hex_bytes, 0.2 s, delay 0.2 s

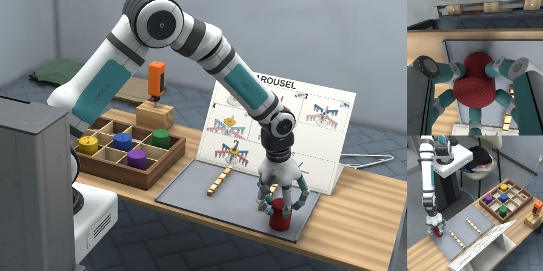R 248 853 1302, 17 98 8, -18 -4 98, 53, tips 0 -34 147, 32 -11 147, 21 28 147, -20 28 147, -33 -11 147. Camera 1257, 3 46 89, 100 -6 0

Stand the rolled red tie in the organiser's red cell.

800800800800800800C7680085D7DF79182D7D27C37A07DF8567987D287B8257DB
